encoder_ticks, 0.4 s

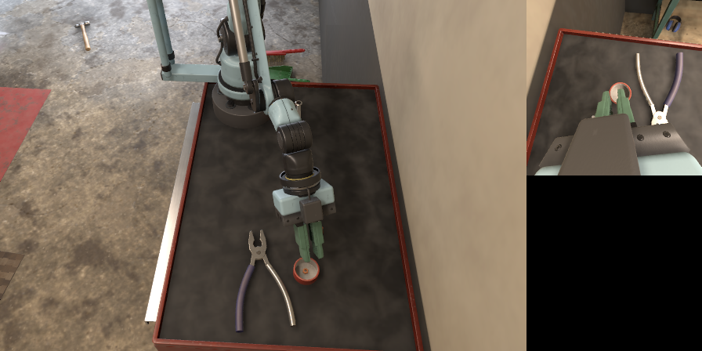R joints -20 21 145 0 55 -1, 431 156 64, 54 20 -82, 35 -94 0, 14. Camera 776 86 747, -60 -3 -80, -5 100 0
1822,2291,3692,2050,2676,2041,14

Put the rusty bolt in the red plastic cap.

1756,2177,3727,2047,2676,2045,14
